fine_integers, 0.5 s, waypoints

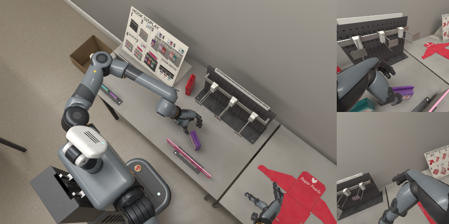R 480 -473 360, 32 71 -63, 91 -42 -2, 96, tips 17 -13 122, 29 106 123, 6 107 125, -18 107 121. L 487 -62 192, -18 -51 -84, -98 9 16, 54, tips 17 -11 123, 27 -82 125, 6 -82 125, -13 -41 67. Base. Camera 176 -340 1584, 19 29 -94, 76 -65 -5
48031,-47266,36005,-20897,-13177,-9800,9600,1686,-1273,12193,2906,10598,12349,560,10701,12461,-1797,10681,12108,48674,-6185,19200,18022,-18887,3438,5424,1688,-1141,12346,2676,-8203,12459,560,-8227,12464,-1313,-4057,6675,0,0,0

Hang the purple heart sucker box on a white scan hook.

48031,-47247,36012,-20897,-13178,-9800,9600,1682,-1267,12195,2905,10594,12350,560,10697,12462,-1797,10676,12109,49200,-5634,15833,15705,-22227,3926,5404,1697,-1128,12345,2668,-8223,12460,560,-8237,12461,-1314,-4055,6728,5,2,-1
